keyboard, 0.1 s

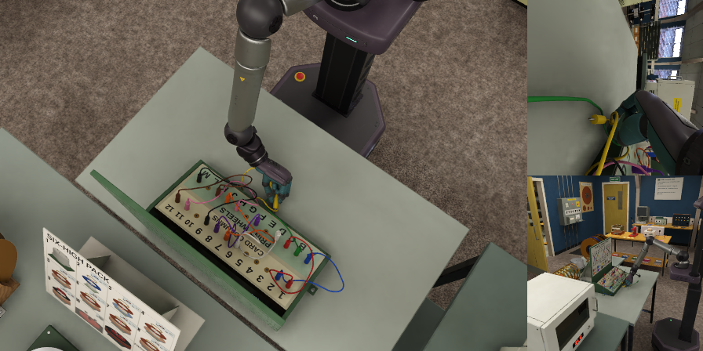R 27 1357 389, -6 72 -69, 100 0 -9, 0, tips 15 35 124, 16 58 125, 6 44 68, -10 40 60, -21 40 54. Base. Camera 2192, -1 95 32, 100 1 0

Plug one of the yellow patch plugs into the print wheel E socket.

> w3 k1 x1 middle 0 0 -2 ring 0 1 -2 little 0 1 -1
